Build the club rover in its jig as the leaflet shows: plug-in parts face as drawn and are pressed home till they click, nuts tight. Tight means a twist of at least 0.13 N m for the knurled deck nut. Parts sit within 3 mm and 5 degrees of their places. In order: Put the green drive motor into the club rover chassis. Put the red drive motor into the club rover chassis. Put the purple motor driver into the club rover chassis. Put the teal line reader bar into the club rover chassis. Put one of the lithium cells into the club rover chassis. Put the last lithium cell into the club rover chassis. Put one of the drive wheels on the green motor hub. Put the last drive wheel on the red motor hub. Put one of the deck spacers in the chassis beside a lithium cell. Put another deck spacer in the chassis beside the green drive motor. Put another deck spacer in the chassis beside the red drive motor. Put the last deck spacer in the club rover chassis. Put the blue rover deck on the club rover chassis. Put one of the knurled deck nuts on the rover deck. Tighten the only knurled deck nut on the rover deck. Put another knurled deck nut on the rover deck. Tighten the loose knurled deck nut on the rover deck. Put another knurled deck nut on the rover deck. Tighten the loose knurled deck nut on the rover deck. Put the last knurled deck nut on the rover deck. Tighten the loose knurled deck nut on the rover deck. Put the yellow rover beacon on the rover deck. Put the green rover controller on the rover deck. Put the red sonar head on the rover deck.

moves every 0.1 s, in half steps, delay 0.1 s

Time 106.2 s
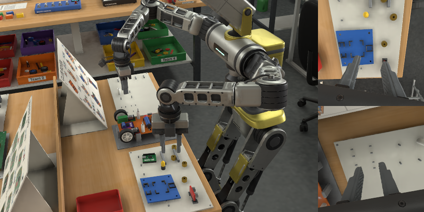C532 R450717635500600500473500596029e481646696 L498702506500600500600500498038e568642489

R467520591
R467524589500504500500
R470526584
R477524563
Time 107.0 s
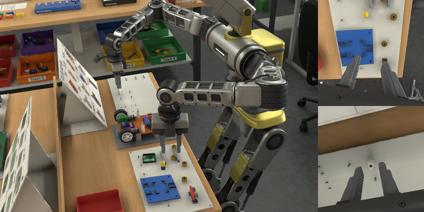C532 R440726662500600500476500597029e489653711 L498702506500600500600500498038e568642489

hold
R500504500
R500516500
R500528500
R498532500
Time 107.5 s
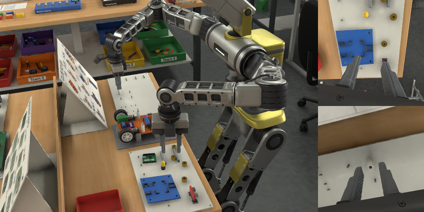C532 R440727662500600500476500597029e489653711 L498702506500600500600500498038e568642489

R500528500
R500518498
hold
R500500500
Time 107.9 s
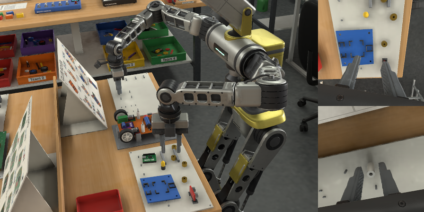C532 R440733662500600500476500597029e488655710 L498702506500600500600500498038e568642489

R500498500500500500471
hold
R500500500
hold
hold
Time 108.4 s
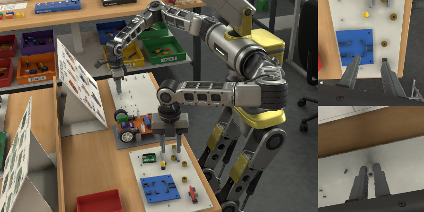C532 R440733662500600500476500597012e488655710 L498702506500600500600500498038e568642489

hold
R500484500
R503468495e505482503
R517454471
R535452446500502500500
